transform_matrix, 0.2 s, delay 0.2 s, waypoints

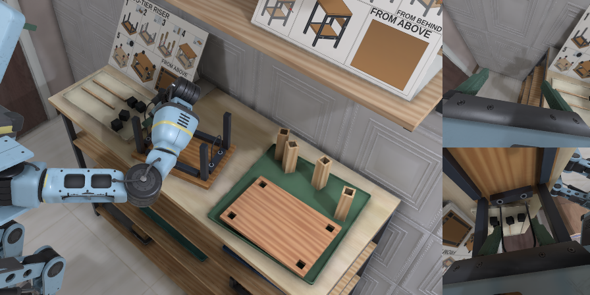R 560 -293 118, -8 63 -77, -99 -13 0, 63. L 588 340 217, 77 0 -64, 0 -100 0, 110. Base. Camera -197 -1084 1158, 55 38 -74, 57 -82 1
right matrix: 0.102 -0.991 -0.082 0.560 -0.763 -0.131 0.633 -0.293 -0.638 -0.002 -0.770 0.118; gripper: 0.063
left matrix: 0.643 0.003 0.766 0.588 -0.001 -1.000 0.004 0.340 0.766 -0.003 -0.643 0.217; gripper: 0.110
base: 0.000 0.000 0.000

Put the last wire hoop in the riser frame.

right matrix: 0.101 -0.992 -0.081 0.560 -0.764 -0.130 0.633 -0.293 -0.638 -0.002 -0.770 0.112; gripper: 0.058
left matrix: 0.643 -0.001 0.766 0.588 -0.003 -1.000 0.001 0.340 0.766 -0.003 -0.643 0.217
